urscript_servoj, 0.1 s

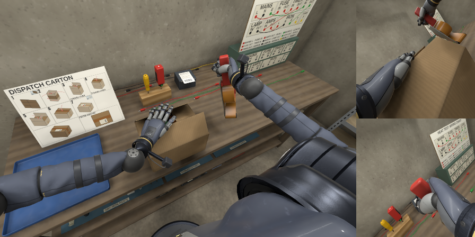R joints -15 55 16 114 10 -31 118, 562 -464 334, 85 40 -33, 47 -87 16, 0, tips 12 56 103, 20 35 74, 5 35 73, -8 28 72, -15 23 78. L joints 67 10 -109 97 159 43 -81, 480 -187 164, 37 -45 -81, -53 62 -58, 28, tips 54 -105 73, 27 -144 97, 4 -153 102, -17 -145 97, -40 -123 85. Torso joints 802. Base. Head -31 50. Camera 116 -39 708, 55 -32 -77, -51 -86 0
servoj([-0.2652, 0.9513, 0.2841, 1.9914, 0.1748, -0.5369, 2.0570]) # right
rq_move(255) # right
set_thumb([0.012, 0.056, 0.103]) # right
set_index([0.020, 0.035, 0.074]) # right
set_middle([0.005, 0.035, 0.073]) # right
set_ring([-0.008, 0.028, 0.072]) # right
set_little([-0.015, 0.023, 0.078]) # right
servoj([1.1742, 0.1823, -1.9051, 1.6928, 2.7798, 0.7442, -1.4105]) # left
rq_move(181) # left
set_thumb([0.054, -0.105, 0.073]) # left
set_index([0.027, -0.144, 0.097]) # left
set_middle([0.004, -0.153, 0.102]) # left
set_ring([-0.017, -0.145, 0.097]) # left
set_little([-0.040, -0.123, 0.085]) # left
set_torso([0.802])
set_base([0.000, 0.000, 0.0000])
set_head([-0.5338, 0.8806])

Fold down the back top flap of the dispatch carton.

servoj([-0.2386, 0.8706, 0.3555, 2.0110, 0.1903, -0.7032, 2.1436]) # right
set_thumb([0.018, 0.079, 0.085]) # right
set_index([0.020, 0.037, 0.070]) # right
set_middle([0.005, 0.034, 0.070]) # right
set_ring([-0.010, 0.028, 0.066]) # right
set_little([-0.008, 0.022, 0.072]) # right
servoj([1.1709, 0.1700, -1.9378, 1.6353, 2.8238, 0.7028, -1.3860]) # left
rq_move(174) # left
set_thumb([0.056, -0.103, 0.077]) # left
set_index([0.027, -0.143, 0.097]) # left
set_middle([0.004, -0.152, 0.103]) # left
set_ring([-0.018, -0.145, 0.098]) # left
set_base([0.000, 0.000, 0.0004])
set_head([-0.5319, 0.8804])
